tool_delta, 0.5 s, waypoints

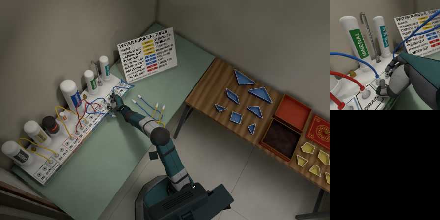R -209 1503 804, -81 56 18, 16 -9 98, 16, tips 17 25 107, 17 68 108, 7 44 74. Base. Camera 1580, 10 89 45, 99 -11 0

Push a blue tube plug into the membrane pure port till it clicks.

R484469406495496501501t501500500i500500500m500500500 B500500500
